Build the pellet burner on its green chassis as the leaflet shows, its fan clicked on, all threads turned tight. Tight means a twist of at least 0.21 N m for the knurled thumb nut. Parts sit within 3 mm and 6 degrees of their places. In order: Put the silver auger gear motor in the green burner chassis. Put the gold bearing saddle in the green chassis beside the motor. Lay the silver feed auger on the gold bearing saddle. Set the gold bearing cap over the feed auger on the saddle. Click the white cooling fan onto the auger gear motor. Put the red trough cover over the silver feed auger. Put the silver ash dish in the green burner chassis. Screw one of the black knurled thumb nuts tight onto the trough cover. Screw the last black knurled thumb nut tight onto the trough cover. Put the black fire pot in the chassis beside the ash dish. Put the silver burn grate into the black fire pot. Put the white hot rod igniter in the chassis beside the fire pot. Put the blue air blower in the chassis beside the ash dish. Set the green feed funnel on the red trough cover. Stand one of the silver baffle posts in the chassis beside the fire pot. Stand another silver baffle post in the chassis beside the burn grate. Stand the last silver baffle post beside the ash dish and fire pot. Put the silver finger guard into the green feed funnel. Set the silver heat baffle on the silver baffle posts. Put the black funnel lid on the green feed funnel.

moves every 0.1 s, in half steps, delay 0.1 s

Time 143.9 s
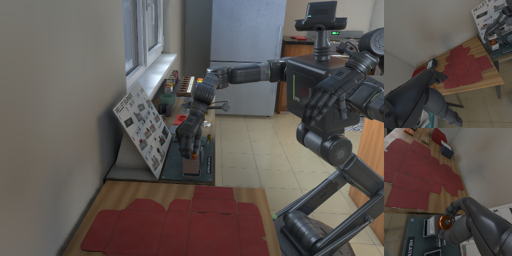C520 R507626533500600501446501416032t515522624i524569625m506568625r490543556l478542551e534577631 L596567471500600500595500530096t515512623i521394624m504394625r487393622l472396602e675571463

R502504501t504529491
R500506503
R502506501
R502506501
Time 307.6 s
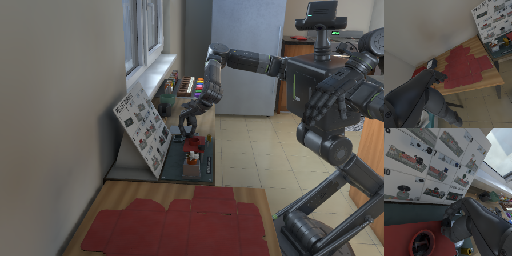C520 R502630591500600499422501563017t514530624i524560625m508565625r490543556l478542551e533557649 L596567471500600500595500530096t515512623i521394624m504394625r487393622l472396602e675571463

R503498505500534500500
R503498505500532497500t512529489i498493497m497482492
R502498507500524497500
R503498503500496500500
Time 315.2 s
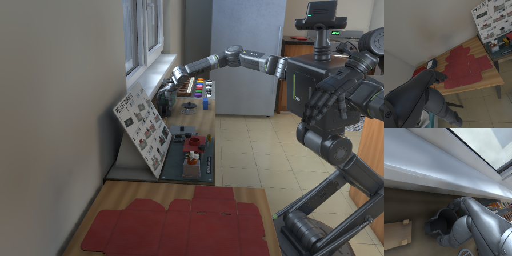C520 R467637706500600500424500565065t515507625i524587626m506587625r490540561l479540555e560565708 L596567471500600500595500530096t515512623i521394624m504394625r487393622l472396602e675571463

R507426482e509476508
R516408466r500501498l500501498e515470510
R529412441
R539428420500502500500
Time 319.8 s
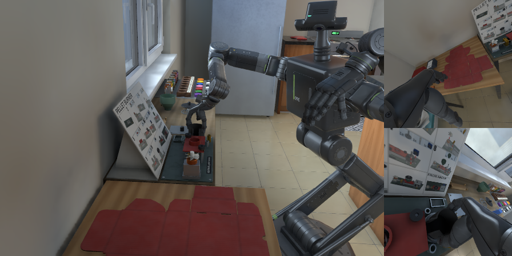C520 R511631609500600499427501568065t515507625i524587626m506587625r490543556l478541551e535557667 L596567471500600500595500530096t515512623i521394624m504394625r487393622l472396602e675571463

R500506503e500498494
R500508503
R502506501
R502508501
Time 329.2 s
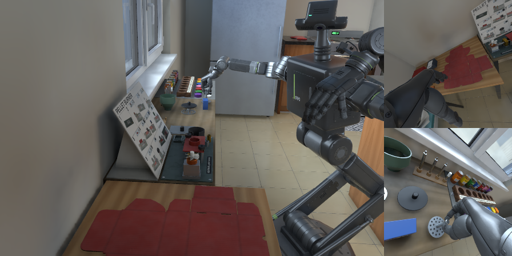C520 R526631768500600500419500559000t515536624i516558625m506544565r491541557l479541552e619587727 L597566471500600500595500530096t515512623i521394624m504394625r487393622l472396602e675571463

R493406434
R490422410
R490444392r500502499e499492502
R486464383498498499500e494500500
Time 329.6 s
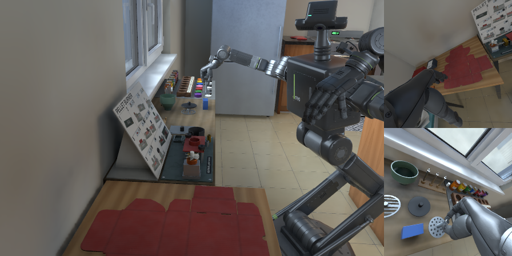C520 R525614757500600500419500558000t515536624i516558625m506545563r490541557l478542551e619585727 L597566471500600500595500530096t515512623i521394624m504394625r487393622l472396602e675571463

R487480379e489498501
R487490376e483496501
R489494377
R487496379500498500500
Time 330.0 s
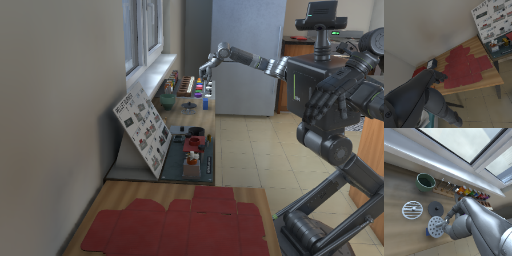C520 R522609731500600500418500558000t515536624i516558625m506545563r490543556l478542551e616584728 L597566471500600500595500530096t515512623i521394624m504394625r487393622l472396602e675571463

R487500379
R487498376
R487498376498498499500e436474498
R487498376e426470495
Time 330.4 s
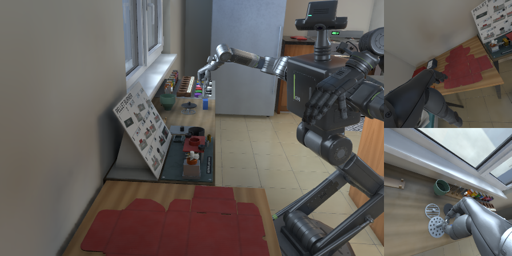C520 R520608707500600500418499557000t515536624i516558625m506545563r490543556l478542551e607578728 L597566471500600500595500530096t515512623i521394624m504394625r487393622l472396602e675571463

R487498379e420466489
R487498379
R489498377500498500500
R489498377
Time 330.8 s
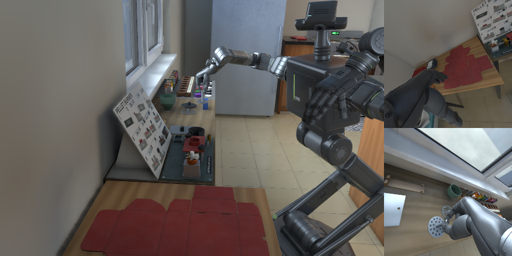C520 R518608683500600500418500557000t515536624i516558625m506545563r490543556l478542551e590570725 L597566471500600500595500530096t515512623i521394624m504394625r487393622l472396602e675571463

R489498377498498499500
R489498377
R487498379e392448432
R489496380500498500500e397450420
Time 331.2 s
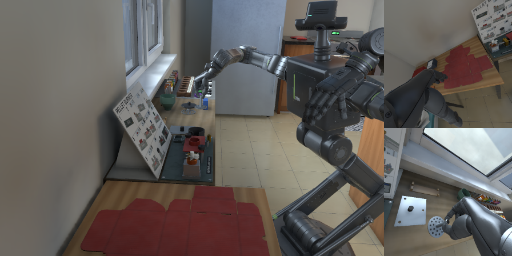C520 R516609662500600500417500556000t515536624i516558625m506545563r490543556l478542551e573563718 L597567471500600500595500530096t515512623i521394624m504394625r487393622l472396602e675571463

R490496379e401454410
R489500380t502511497e410464402
R489498380e419468397
R489498380e429472389
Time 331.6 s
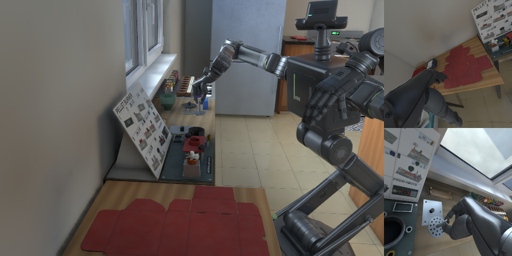C520 R513609638500600500416500555000t515536624i516558625m506545563r490543556l478542551e554554700 L597567471500600500595500530096t515512623i521394624m504394625r487393622l472396602e676571463

R491502384e439482390
R491508393499498502500e451490398
R494524424
R497530458
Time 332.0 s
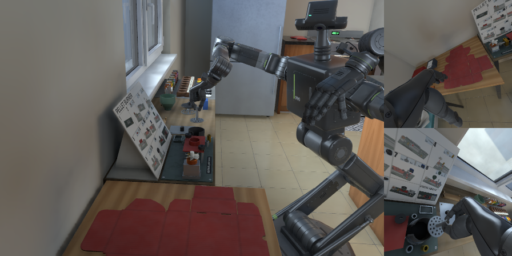C520 R511610612500600500416500554000t515536624i516558625m506545563r490543556l478542551e539551675 L597567470500600500595500530096t515512623i521394624m504394625r487393622l472396602e675571463

R500524487
R501508498
hold
R500498503
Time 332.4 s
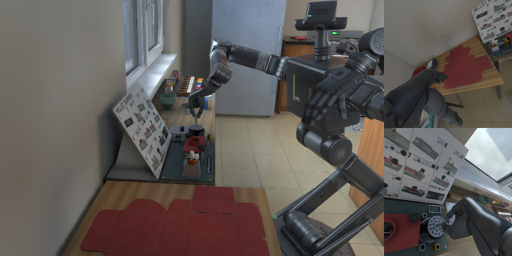C520 R511614609500600500416500554000t515536624i516558625m506545563r490543556l478542551e538552673 L596567471500600500595500530096t515512623i521394624m504394625r487393622l472396602e675571463

hold
hold
hold
R502498507
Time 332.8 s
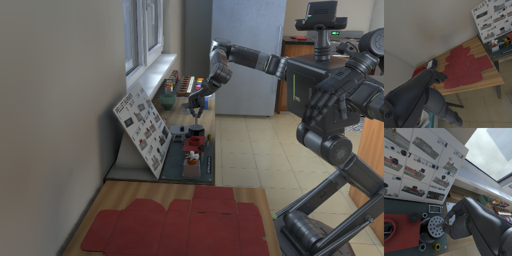C520 R511614609500600500416500554000t515536624i516558625m506545563r490543556l478542551e538552673 L596567471500600500595500530096t515512623i521394624m504394625r487393622l472396602e675571463

R504496508
hold
hold
hold
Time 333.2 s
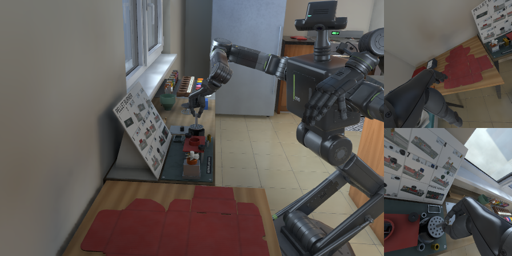C520 R511614609500600500416500554000t515536624i516558625m506545563r490543556l478542551e538552673 L596567471500600500595500530096t515512623i521394624m504394625r487393622l472396602e675571463

hold
R500502500498500499500
R501504498
R500508500
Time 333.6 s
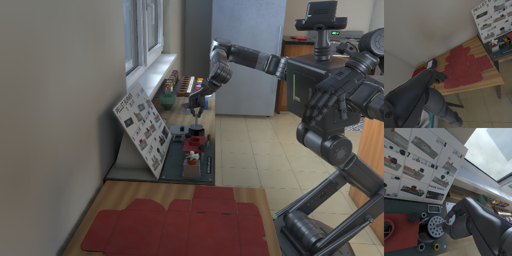C520 R511615609500600499416501554000t515536624i516558625m506545563r490543556l478542551e538553673 L596567471500600500595500530096t515512623i521394624m504394625r487393622l472396602e675571463

R502508501
R500510503
R500510503
R500510503
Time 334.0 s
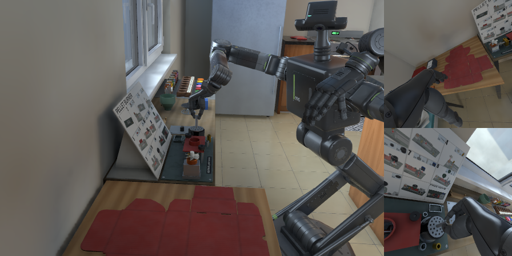C520 R511616609500600499416501554000t515536624i516558625m506545563r490543556l478542551e538554673 L596567471500600500595500530096t515512623i521394624m504394625r487393622l472396602e675571463

R503510503
R503510503
R500510503
R500510503
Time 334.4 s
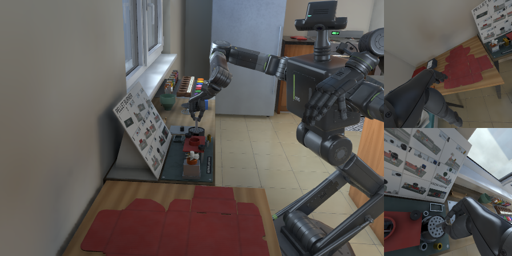C520 R511619609500600499416501554000t515536624i516558625m506545563r490543556l478542551e538555673 L596567471500600500595500530096t515512623i521394624m504394625r487393622l472396602e675571463

R500510503
R502510501
R502510501
R500510503
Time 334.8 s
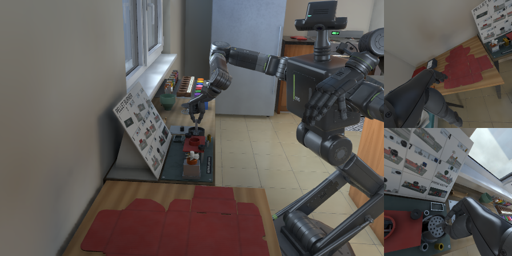C520 R511621609500600499416501554000t515536624i516558625m506545563r490543556l478542551e537556673 L596567471500600500595500530096t515512623i521394624m504394625r487393622l472396602e675571463

R500510503
R500510503
R500510503
R500510503
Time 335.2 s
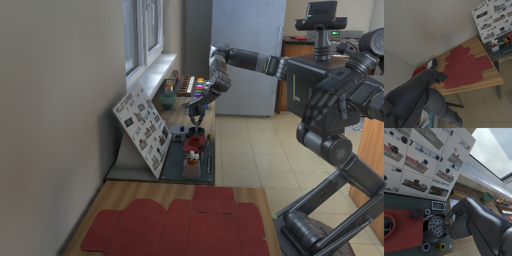C520 R511624609500600499416501554000t515536624i516558625m506545563r490543556l478542551e537558672 L596567471500600500595500530096t515512623i521394624m504394625r487393622l472396602e675571463

R502510501
R502510501
R500510503e500496494
R500510503e500498497
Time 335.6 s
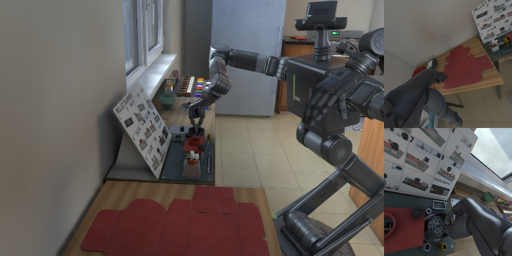C520 R511626609500600499416501554000t515536624i516558625m506545563r490543556l478542551e537559672 L596567471500600500595500530096t515512623i521394624m504394625r487393622l472396602e675571463

R500508503
R502510501
R500510503
R500510503
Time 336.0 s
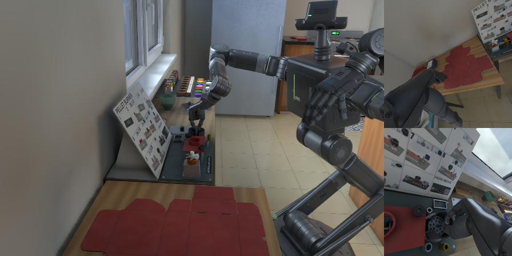C520 R511629609500600499416501554000t515536624i516558625m506545563r490543556l478542551e537559672 L596567471500600500595500530096t515512623i521394624m504394625r487393622l472396602e675571463

R500510503
R502510501
R502510501
hold
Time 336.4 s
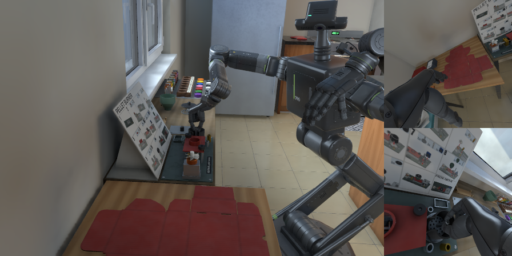C520 R511631609500600499416501554000t515536624i516558625m506545563r490543556l478542551e536561671 L596567471500600500595500530096t515512623i521394624m504394625r487393622l472396602e675571463

R500498503
hold
hold
hold
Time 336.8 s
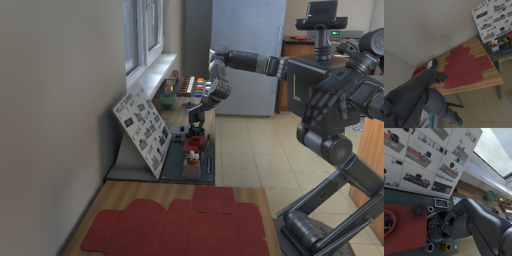C520 R511631609500600499416501554000t515536624i516558625m506545563r490543556l478542551e536561671 L596567471500600500595500530096t515512623i521394624m504394625r487393622l472396602e675571463

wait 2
Rt501510497i501490497
R502502501t501504499i501496499
R502500501t500499500i500501500
R500498503t500499500
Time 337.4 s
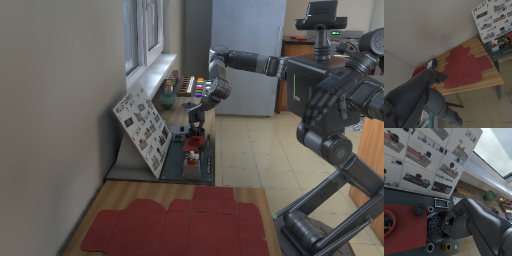C520 R511631609500600499416501554001t515536624i516558625m506545563r490543556l478542551e536561671 L597567471500600500595500530096t515512623i521394624m504394625r487393622l472396602e675571463

R500484503t500498500i500502500
R499468502t500498500i500502500
R500444500t500496500i499504500
R502430501t500497500i499502500
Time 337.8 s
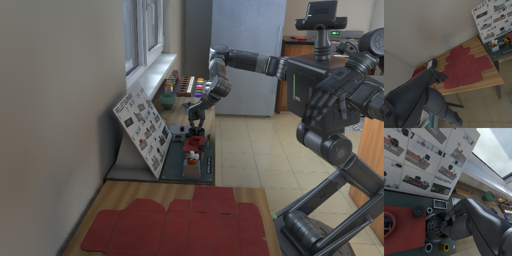C520 R511627609500600499416501554005t515533625i516561625m506545563r490543556l478542551e537560672 L596567471500600500595500530096t515512623i521394624m504394625r487393622l472396602e675571463

R500422503t500497500i499502500m500498503r500498503l501498502
R500430503m500499504r500497504l501497503e509462505
R500454503m500499507r500500505l500498505
R502480501m500500506r500499503
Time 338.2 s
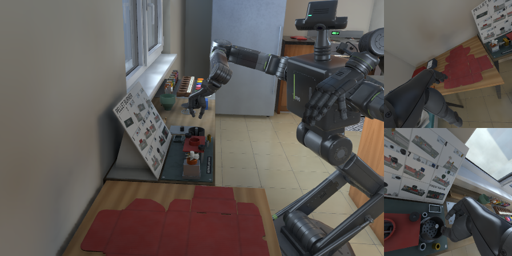C520 R511613609500600499416501554009t515530625i515564625m507543568r490541560l479539554e538552673 L597567471500600500595500530096t515512623i521394624m504394625r487393622l472396602e676571463

Rr500500502l500500502
Rm500501503r500500502l501500502
Rm500500502r500500502
Rm500500502r500500502l501500502
Rr500500502l500500502 B500499500
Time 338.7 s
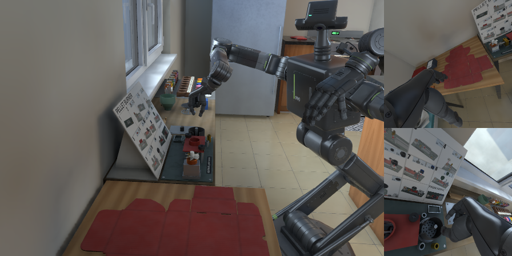C520 R511613609500600499416501554009t515529625i515564625m507544573r490541563l479539558e538552673 L596567471500600500595500530096t515512623i521394624m504394625r487393622l472396602e676571463

Rr500500502 B498492500
B495480500
Rr500499501 B492465500
B490453500
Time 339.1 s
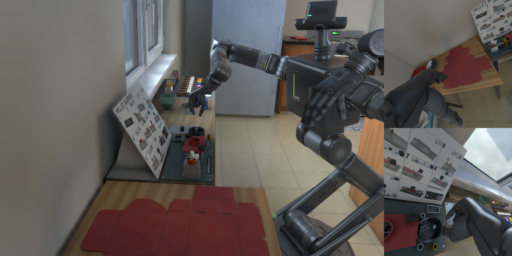C520 R511613611500600500416500554009t515529625i515564625m507543574r490541565l479539559e538552677 L596568473500600501595500530096t515512623i521394624m504394625r487393622l472396602e675570467

B488445500
B487441500
B487442500
B488448500
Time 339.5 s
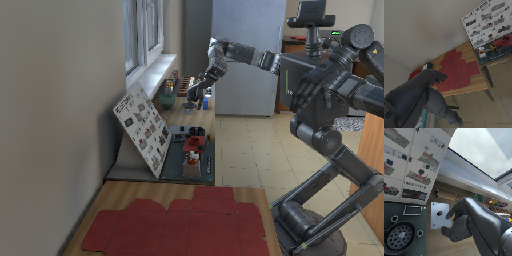C520 R509613636500600499416501554009t515529625i515564625m507543574r490540566l479539559e536552700 L594566498500600500595500530096t515512623i521394624m504394625r487393622l472396602e673570489

B490457499
B493469499
B496483500
hold
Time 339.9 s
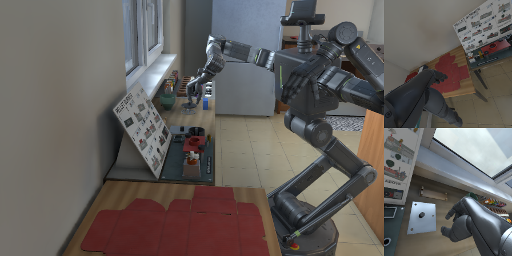C520 R507613656500600499416501554009t515529625i515564625m507543574r490540566l479539559e535552719 L592566518500600500596500530096t515512623i521394624m504394625r487393622l472396602e672571509

hold
hold
hold
hold
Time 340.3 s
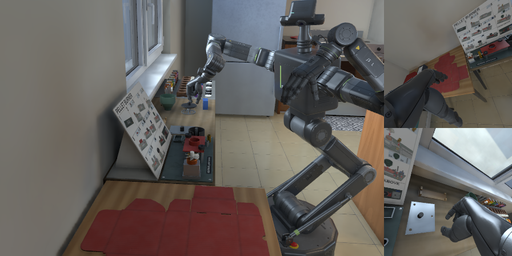C520 R507612655500600500416501554009t515529625i515564625m507543574r490540566l479539559e535552720 L593567517500600501595500530096t515512623i521394624m504394625r487393622l472396602e672571510

hold
hold
hold
hold
